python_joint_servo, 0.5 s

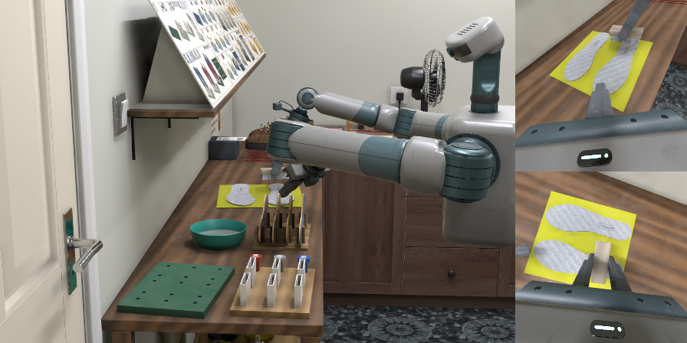R joints 77 60 -62 77 85 -80 -12, 735 -492 882, 38 21 -90, 45 -89 -1, 33. L joints 94 -11 -104 88 42 -59 84, 645 -317 856, 64 -44 -63, -57 -82 0, 0. Torso joints 564. Base. Camera -58 1879 1446, 33 -92 -22, -94 -34 -1
right.servo_j([1.344, 1.041, -1.080, 1.351, 1.490, -1.397, -0.207])
right.gripper.move(0.033)
left.servo_j([1.648, -0.187, -1.813, 1.527, 0.734, -1.037, 1.463])
left.gripper.move(0.000)
torso.move(0.564)
base.move(0.000, 0.000, 0.000)

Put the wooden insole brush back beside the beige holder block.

right.servo_j([1.419, 0.960, -1.077, 1.353, 1.461, -1.469, -0.122])
right.gripper.move(0.000)
left.servo_j([1.690, -0.221, -1.777, 1.614, 0.755, -1.138, 1.524])
